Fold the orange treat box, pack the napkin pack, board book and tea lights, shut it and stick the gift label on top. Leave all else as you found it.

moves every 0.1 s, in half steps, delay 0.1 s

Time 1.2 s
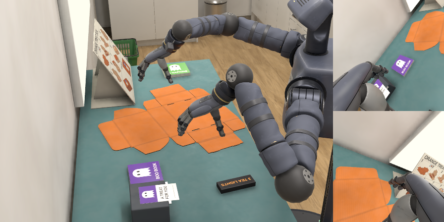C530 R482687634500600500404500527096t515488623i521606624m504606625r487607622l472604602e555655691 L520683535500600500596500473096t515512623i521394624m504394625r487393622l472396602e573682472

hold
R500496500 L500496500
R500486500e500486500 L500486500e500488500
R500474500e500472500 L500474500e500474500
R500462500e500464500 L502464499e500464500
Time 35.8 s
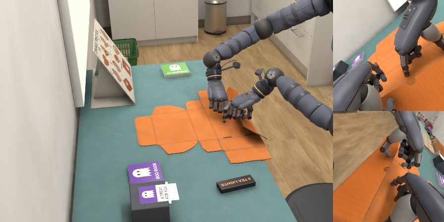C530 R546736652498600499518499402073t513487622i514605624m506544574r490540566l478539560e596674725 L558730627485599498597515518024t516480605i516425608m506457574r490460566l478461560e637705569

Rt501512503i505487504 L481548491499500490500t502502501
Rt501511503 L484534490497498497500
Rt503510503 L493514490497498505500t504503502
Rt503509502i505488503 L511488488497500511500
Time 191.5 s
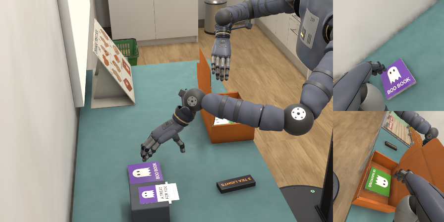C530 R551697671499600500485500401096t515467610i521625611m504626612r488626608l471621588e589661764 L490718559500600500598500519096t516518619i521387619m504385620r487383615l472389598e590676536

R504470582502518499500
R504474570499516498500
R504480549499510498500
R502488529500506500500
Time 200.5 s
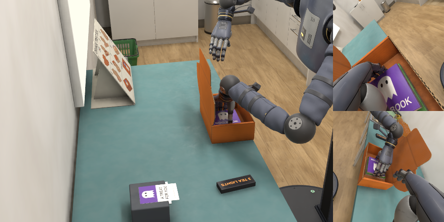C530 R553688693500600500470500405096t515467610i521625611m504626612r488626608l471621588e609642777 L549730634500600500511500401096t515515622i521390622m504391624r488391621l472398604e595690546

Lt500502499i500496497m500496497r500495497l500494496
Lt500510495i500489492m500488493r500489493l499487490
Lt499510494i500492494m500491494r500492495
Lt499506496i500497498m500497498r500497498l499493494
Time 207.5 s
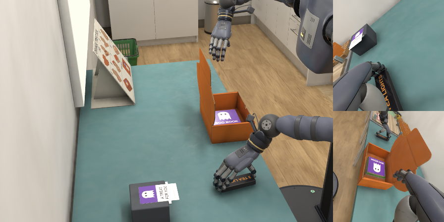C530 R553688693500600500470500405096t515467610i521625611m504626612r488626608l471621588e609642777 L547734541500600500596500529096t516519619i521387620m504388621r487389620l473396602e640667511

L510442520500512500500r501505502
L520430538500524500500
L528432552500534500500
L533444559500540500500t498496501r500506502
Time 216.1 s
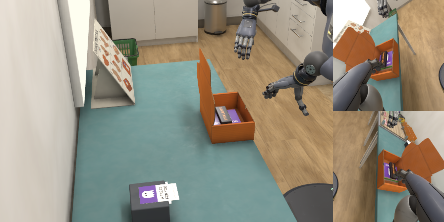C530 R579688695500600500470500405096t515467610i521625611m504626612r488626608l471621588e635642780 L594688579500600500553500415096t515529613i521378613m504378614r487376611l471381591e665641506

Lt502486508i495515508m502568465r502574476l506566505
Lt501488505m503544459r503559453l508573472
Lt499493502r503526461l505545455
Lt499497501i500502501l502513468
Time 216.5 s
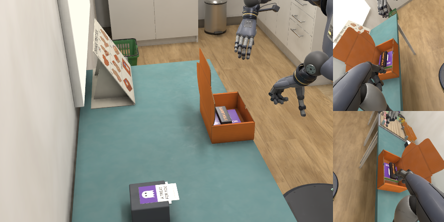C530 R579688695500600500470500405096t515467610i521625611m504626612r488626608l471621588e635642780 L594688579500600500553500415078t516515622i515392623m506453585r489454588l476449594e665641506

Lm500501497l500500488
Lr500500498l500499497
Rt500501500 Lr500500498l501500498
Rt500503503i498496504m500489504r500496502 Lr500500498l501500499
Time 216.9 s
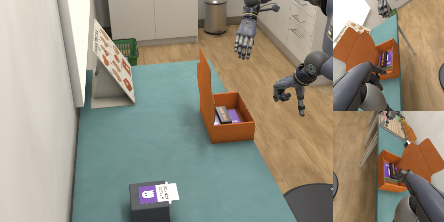C530 R579688695500600500470500405096t515467610i521625611m504626612r488626608l471621588e635642780 L594688579500600500553500415072t515512623i515394624m506456575r490460569l478461561e665641506

Rt502509507i496490508m500454502r499471508l501488510 Lr500500498
Rt502514510i495484511m501428481r500429493l504450517 Lr500500498
Rt499516509i496484509m502437461r502425465l507424494
Rt500512506r504452455l507437462
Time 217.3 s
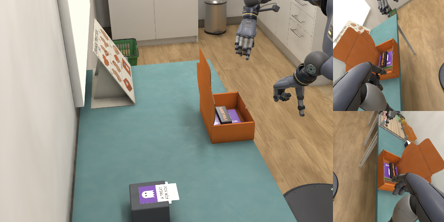C530 R579688695500600500470500405095t517479619i517614620m505563604r487569610l473586605e635642780 L594688579500600500553500415072t515512623i515394624m506456575r490460567l479461560e665641506

Rt499506503m501491483r502485470
Rm500498493l501496478
Rm500499496r500499494l501499494
R495498497498504499500t500506502i500495502r500500495l501500495 L494498500502496499500t500495501i500505501
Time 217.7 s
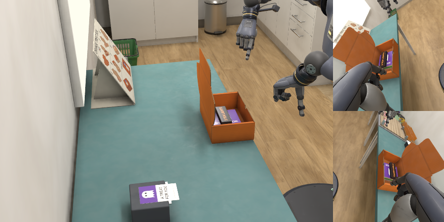C530 R579688695500600500470500405073t515487623i515606624m506544576r490540570l478539563e635642780 L594688579500600500553500415072t515512623i515394624m506456575r490460567l479461560e665641506

R477496494493518496500t500512502i500489502 L475494501508482498500t500489501i500511501
R460494491488530493500t500512501i500489501l500501498 L460492500513470496500t500488501i500512501
R450494488487534491500t500511500i500488500 L454492499516466497500t500487500i500514500
R448496487488534493500t500509499i500490499 L452494500516464497500t500488500i500514500
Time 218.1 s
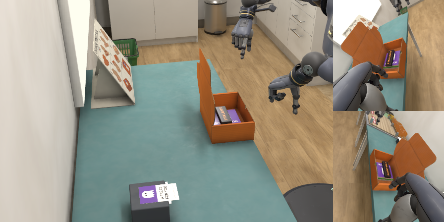C530 R573687694503600493455495411054t516500625i515593626m506544575r490540566l479539559e633644779 L588687579502600507565505424054t515500624i515407625m506456575r490460567l479461560e663644506

R448496487486534494500t500511500i500489500 L454496499515464495500t500488500i500513500
R446496487486536494500t500512500i500488500 L456496499515466495500t500487500i500513500
R446496487488536493500t500511500i500488500 L455496497514466498500t500489500i500512500
R446496487487534491500t500510500i500488500 L455496497514466498500t500491500i500505500
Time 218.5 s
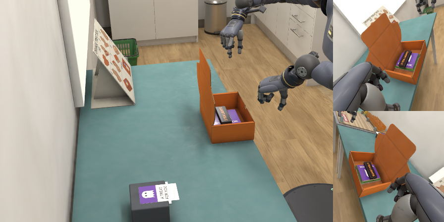C530 R561686690505598482433490427033t515513625i515578625m506544575r490540566l479539560e628649776 L578686580501598520583510445029t515484624i515425625m506456575r490460567l479461560e660650508

R448496487485534492500t500509500i500495500 L456498499516464497500t500493500i500504500
R450496488486536494500t500503500 L456498499515464495500t500499500i500504500m500500499r500500499l500500499
R455496489488536493500t500502499i500494499m500500499 L456496499513466496500i499500500
R457496490488536493500t500503500i500498500 L456496501514466498500t500498500i500502500
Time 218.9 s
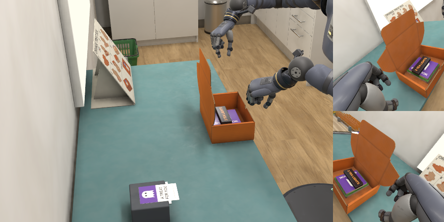C530 R550685687505595470415488449020t515522625i516571625m506543575r490540566l479539560e623654773 L568685580498595531595512471020t515478625i515431625m506456574r490460566l479461559e656656509

R462496491486534494500t500505499i500496499 L458498500516464497500t501491499i501507499m500500499r500499498l500499499
R466496492486534494500t499500500i499501500 L458498500516464497500t500499500i500501500m500500501r500499500l500500501
R470496492485536492500t500502500i500498500 L456496501515466495500t499500500m500500501r500500501l500500501
R472496492485536492500t500506499i500494499m500500498r500501498l500500498 L456496501515466495500t499502500
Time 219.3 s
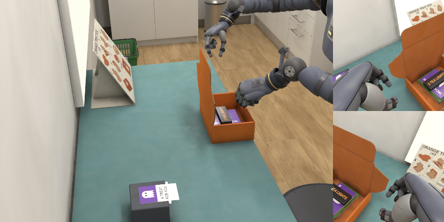C530 R541684685501591459404489474016t515525624i515568625m506543574r490540566l479539560e619659770 L558684580490591540599511498015t516474624i516433625m506456574r490459565l478461559e651663513

R470496490488534493500t500500501i500501500m500500501r500501500l501500500 L456498501514464498500
R470496490488534493500t500498501m500500501r500500501l500500501 L459498502513464496500
R470496490485536492500l500500501 L459498502515466495500
R470498490487534491500t500499500 L457496503514466498500
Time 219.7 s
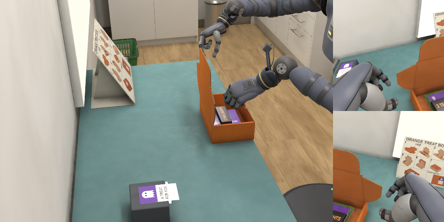C530 R535683682494586450400493501015t515526625i516568625m506543574r490540566l479539560e615663766 L548683581482586547596506526016t515475624i515432625m506456574r490460566l478461560e643670518

R467498487488530493500 L457498505512470498500
R466496483490526495500 L462496507511474497500
R473498487495518497500e476508476 L473498506508482498500
R485498492498510499500 L485498505504490499500
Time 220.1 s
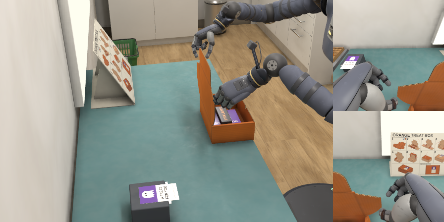C530 R527683679487582445403500523016t515525625i515569625m506543574r490540566l478539560e610668759 L539683582473582550589501546016t515475624i515432625m506456574r490460566l478461560e635676525

R495500497 L494498502
hold
L502500499
hold
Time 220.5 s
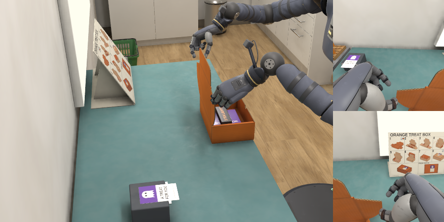C530 R526683679485582445403500526016t515525625i515569625m506543574r490540566l478539560e608668757 L538682582472582550587500549016t515475624i515432625m506456574r490460566l478461560e633677527

hold
R497516489 L493516512
R492532480 L486534523
R491540476498502501500 L483542526
R489538478 L483538526
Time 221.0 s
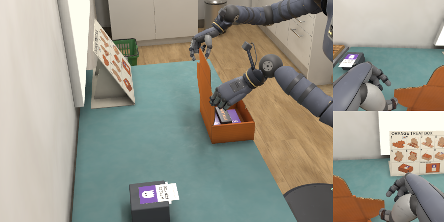C530 R525686676485582445403500525016t515525625i515569625m506543574r490540566l478539560e607670755 L536686585472582550588500548016t515475624i515432625m506456574r490460566l478461560e632679529

R494528481 L489528520
R498516488t500505500i500497501 L495516510t500496500i500504500
R500508494t500506500 L497508505t500495500
R499502498t500506500i500495500 L501502502i500505500
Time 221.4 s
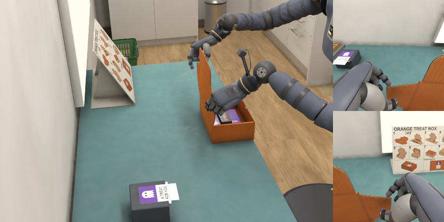C530 R523692672485582444404500526015t515526625i515569625m506543574r490540566l478539560e606674752 L533693589472582550587500548015t515474624i515432625m506456574r490460566l478461560e631682533

Rt500505500i500493500 Lt500496500i500505500
Rt500505500i500493500 Lt500497500i500505500
Rt500505500i501494500 Lt500497500i501505500
Rt500505500i501493500 Lt500496500i501505500
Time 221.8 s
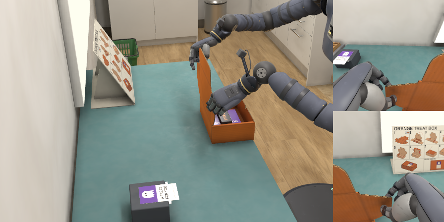C530 R523693672485582444404500526004t515533625i516561626m506543574r490540566l478539560e606674752 L533693589472582550587500548007t515469624i515439626m506456574r490460566l478461560e631683533

Rt500505500i501493500 Li501505500
Rt500506499i501493499 Lt500496500i500505500
Rt500504499i500496499 Lt500496500i500505500
Rt500507497i501492497m500500499r500500499l500500499 Lt500496500i501505499
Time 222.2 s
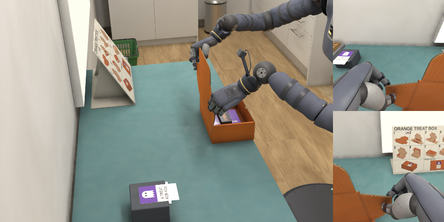C530 R523693672485582444404500526000t515538625i517554626m506543574r490540566l478539560e606674752 L534693589472582550587500548000t515465624i516445626m506456574r490460566l478461560e631683533

Rt501512495i502488495m500500497r500500497l501500497 Lt500496500i501504499
Rt502515494i503485494 Lt500498499i501504499
Rm500500497r500500497l501501497 Lt500492497i501509497m500500498r500500498l501500498
Rm500500497r500500497 Lt501487495i502514494m500500497r500500497
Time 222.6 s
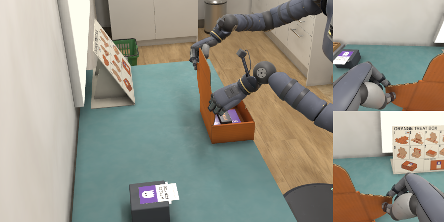C530 R523693672485582445404500526000t515540624i519552626m506543571r490540563l479539557e606674752 L533693589472582550587500548000t515462624i517447626m506456574r490460566l478461560e631683533

Ri500486494m500500497r500500497l500500498 Lt501486495i502515494m500500497r500500497l501499497
Rm500500497r500500497l500500498 Lt502486495m500500497r500500497
Lm500500497r500500497l501500497
Rm500500497r500501497l500501498 Lm500500497r500500497l500500498
Lm500500497r500500497l500500498
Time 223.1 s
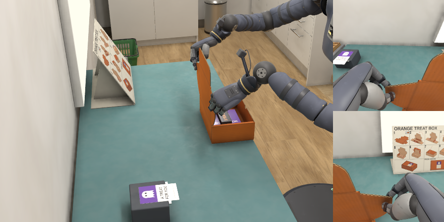C530 R523693672485582444404500526000t515539624i517552625m506543567r490540559l479540554e606674752 L533693589472582550588500548000t515462624i517449625m506456569r490460561l479460555e631683533

Rt503514495m500500497r500501498l500501498 Lm500500497r500499497l500500498
hold
Lm500500497r500499498l500499498
R504500501m500501499r499501499l500501499 L502500501
R511500501500504500500 L507500502500496500500
R519500501499520498500 L516500505500480500500t503486495m500499498r500499499l500499499
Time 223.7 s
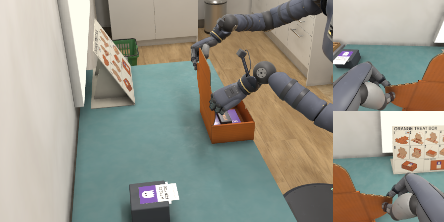C530 R523693672485582444404500526000t515539624i517552625m506544563r490541557l478542551e606674752 L534693589472582550587500548000t515462624i517449625m506456564r490459557l478459552e631683533

R527500498500540500500 L526500509501460502500
R538500493495550504500 L534500517504450505500
R544502487490550507500e507540467 L539502524509450510500r499499499e503542543
R549504475483546512500 L540504536513454515500e507546550
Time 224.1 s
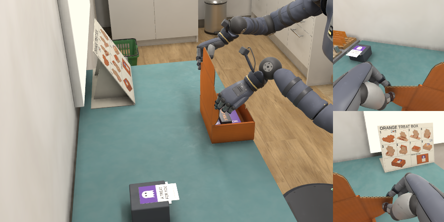C530 R528693672470581449413500550000t514540624i517553626m506545563r490542556l478542551e608680748 L538693590459581542572501569000t514461624i516448626m506455562r490458557l478458551e631688538

R552506463480542517500 L539506547515458521500t505489496e510552562
R547506454481542518500t507509497r500501499 L535506554516458524500e508552575
R540510452481542518500 L527510554513458523500e505548584
R532514455483534520500 L520514550509464522500e508538573
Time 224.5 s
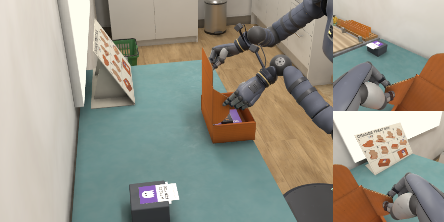C530 R537693667445569454435499576000t515542623i516554626m506545563r490542556l478542551e610691738 L546693598435569532545501589000t515460623i516447626m506455562r490457556l478458551e634698550

R530518462487524519500t502511496 L520518544509476522500e516530554
R532524474490512516500 L524524532506488519500e529524527
R533530486491504513500 L527530521505496515500e535518506
R533536492493500511500 L529536512503500511500e541512492
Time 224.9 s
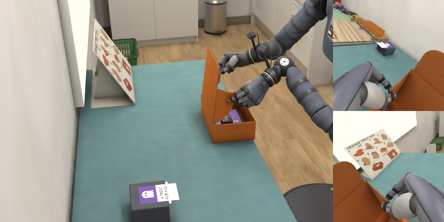C530 R544695661427556460452500588000t517539624i516554626m506545563r490543556l478542551e615699727 L550696606420555521526501597000t518462624i516447626m506455562r490457556l478458551e637705561

R530540497494496508500 L530540508503502510500t500486495e543508485
R525542501495490506500t501514495 L524542503502508508500
R518542505497486503500 L518542499503514503500
R512540505500484500500 L511538497502516499500
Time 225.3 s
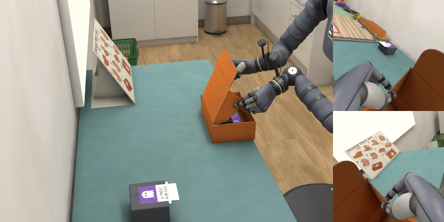C530 R550701661423547457451500587000t516539624i517554626m506545563r490543556l478542551e623701732 L557702607415547523527501596000t517462624i516447626m506455562r490457556l478458551e646707558

R507534504501482498500 L507532496501516498500
R503528503499484496500 L503526497501516498500
R502522501499486496500 L503522497501514498500
R502516499
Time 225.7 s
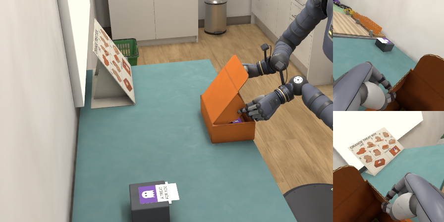C530 R553707663426545450443499582000t516539624i517554626m506545563r490543556l478542551e627699740 L560707605417546531536501593000t516462624i516447626m506455562r490457556l478458551e652705550

R499512496
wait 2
Lt500493498i501508497
Lt500501500i500501500
Lt500501500i500499500
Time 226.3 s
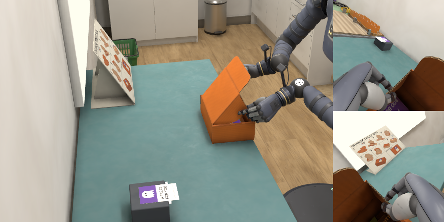C530 R553708663427545448442499581000t516538624i517554626m506545563r490543556l478542551e628698742 L560708605417546533538501593000t516464624i516447626m506455562r490457556l478458551e653704549

Lt500502500i500498500
Lt500503500i500497499
Lt500507500i499488499m500501503r500501502l500501501
Lt499514500i498478498m500501506r501503503l500500503
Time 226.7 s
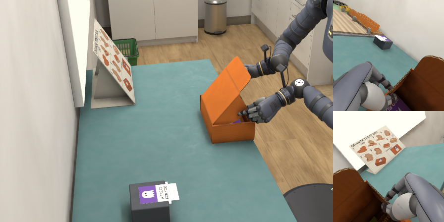C530 R553708663427545448442499581000t516538624i517554626m506545563r490543556l478542551e628699742 L560709605418547534539500592003t516467624i516444626m506455562r490458556l478458551e654704548

Lt499509500i499483498m500501505r500502506l500501503
Lt499503500i499494500m500502505r500501504l501502506
Li500503501m500500506r500500503
Lr500500502l500500503
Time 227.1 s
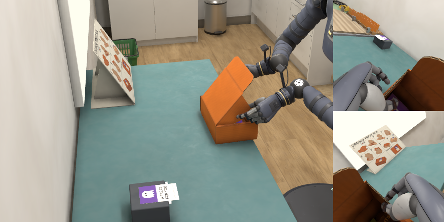C530 R553708663428545448441500581000t516538624i517554626m506545563r490543556l478542551e628698742 L560709606419547535539500592020t515477625i515427625m506457570r490460562l478461557e653704548

Lm500500502r500500502l500500502
L510494497m500500502r500500502
L527484492r500500502e512492484
L537478485r500500502
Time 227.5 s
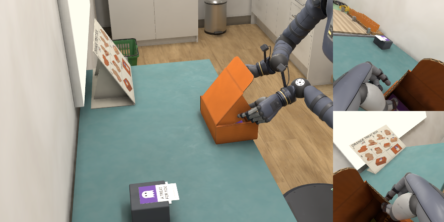C530 R553708663428545447441500581000t516538624i517553626m506545563r490543556l478542551e628698742 L561708605419547535539500592018t515476625i515430626m507457574r490460564l478461559e654704548

L539478478
L529474464493510492500t500508500i500492500
Rt500515495 L508466443484530476500t500513500i500487500e493424402
L493454435477542467500t500507499e475388382
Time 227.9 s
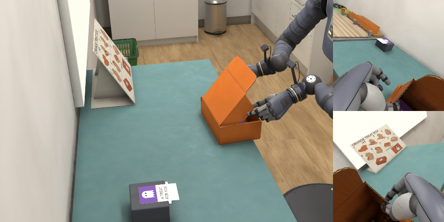C530 R553708663428545447440500580000t517538624i517552625m506545563r490543556l478542551e628698742 L569703599423552538545501589031t515487625i515425626m507457574r490460566l478461559e658700541

L486446448477546465500e465380398
L475434474476544468500t500500499i500499500e447400437
L463420503473542473500t500498500e422434476
L454412520472540477500e399454504
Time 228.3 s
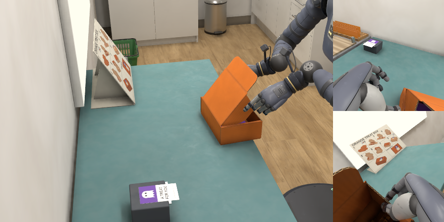C530 R553708663428546447441500580000t516538624i517552625m506545563r490543556l478542551e628698742 L566690590453575546572502570039t515491624i515417626m507457574r490460566l478461559e650677520

L450412530473540479500e387458522
L453420539475540480500
L458434555476536484500
L462454574478532488500
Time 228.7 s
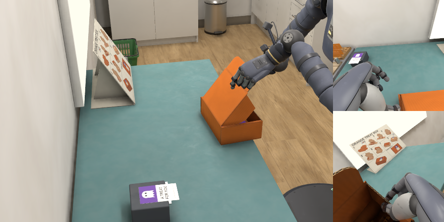C530 R553708663428546447441500580000t516538624i517552625m506545563r490543556l478542551e628698742 L556673597479589540589501545037t515489624i515417626m507457574r490460566l478461559e627667524

L465472590481528491500
L467484598484526495500
L470490601484524496500
L474496600489520497500e436478584
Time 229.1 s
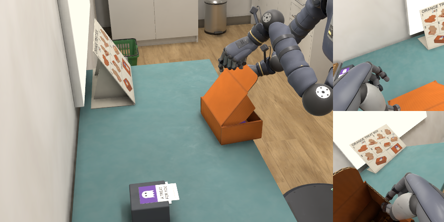C530 R553708663428546447441500580000t516538624i517552625m506545563r490543556l478542551e628698742 L549667617492595529597500525037t515489624i515417626m507457574r490460566l478461559e605662540

L478504601493514498500e449482578
L482512599498510501500
L486516598501508502500
L492522597502506501500e473490569
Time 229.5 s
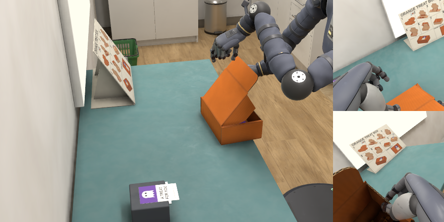C530 R553708663428546447441500580000t516538624i517552625m506545563r490543556l478542551e628698742 L545669639496597525599500514037t515489624i515417626m507457574r490460566l478461559e593658559

L499528594e476482559
L503526570500502500500e485490546
L502514533
hold
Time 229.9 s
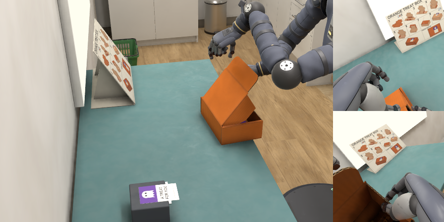C530 R553708663429546447441500580000t516538624i517552625m506545563r490543556l478542551e628699742 L545674656497597525599500512037t515489624i515417626m507457574r490460566l478461559e588656572

hold
hold
hold
Rt499507498i501493498 L511508497500484500500e499498502
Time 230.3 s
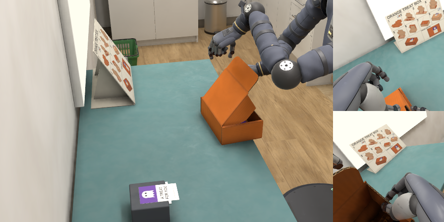C530 R553708663429546447441500580000t516538624i517552625m506545563r490543556l478542551e628698742 L545674656497597525599500512037t515489624i515417626m507457574r490460566l478461559e588656573

Rt500501500i500501500 L522516496500470500500e495488506
Rt500498500i500501500 L520516498500478500500e497490503
Rt500497500i500502500 L513510500
Rt500496500i500503500
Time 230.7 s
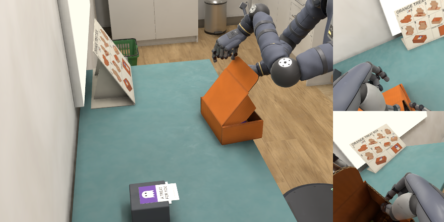C530 R553709663429546447440500580000t516536625i517554626m506545563r490543556l478542551e628698742 L548677656493597525597500526037t515489624i515417626m507457574r490460566l478461559e588655574

R502500501t500501500i500499500
R517488509t500494500i499508500m500500502r500499502l500499501e502492514
R532478522t499485500i498517500m500497504r500498506l501498505e508486527 Lt500501500
R535476531t499482500i499521500m500499507r500499504l500499503
